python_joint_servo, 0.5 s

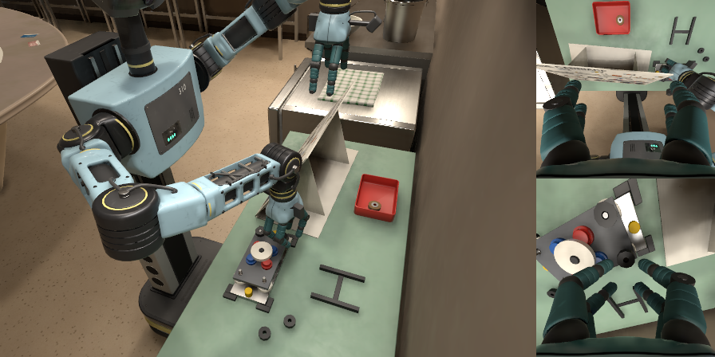R joints 99 37 -104 106 90 -79 0, 464 -121 81, 7 -2 -100, 38 93 1, 31, tips 18 -23 131, 19 24 131, -19 20 130, -19 -20 130. L joints 126 14 -91 57 -63 115 -41, 491 88 402, 0 0 -100, 0 -100 0, 112, tips 19 66 131, 19 -66 131, -19 -66 131, -19 66 131. Torso joints 655. Base. Camera 640 -609 729, -30 68 -67, 93 37 -5
right.servo_j([1.730, 0.652, -1.819, 1.845, 1.578, -1.386, 0.001])
right.gripper.move(0.031)
right.move_thumb(0.018, -0.023, 0.131)
right.move_index(0.019, 0.024, 0.131)
right.move_middle(-0.019, 0.020, 0.130)
right.move_ring(-0.019, -0.020, 0.130)
left.servo_j([2.204, 0.244, -1.589, 0.994, -1.102, 2.005, -0.721])
left.gripper.move(0.112)
left.move_thumb(0.019, 0.066, 0.131)
left.move_index(0.019, -0.066, 0.131)
left.move_middle(-0.019, -0.066, 0.131)
left.move_ring(-0.019, 0.066, 0.131)
torso.move(0.655)
base.move(0.000, 0.000, 0.000)

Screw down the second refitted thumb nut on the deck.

right.servo_j([1.732, 0.660, -1.817, 1.853, 1.606, -1.380, -0.317])
right.gripper.move(0.023)
right.move_thumb(0.018, -0.019, 0.130)
right.move_index(0.019, 0.017, 0.130)
right.move_middle(-0.019, 0.017, 0.130)
right.move_ring(-0.019, -0.017, 0.130)
left.servo_j([2.205, 0.243, -1.589, 0.991, -1.102, 2.007, -0.723])
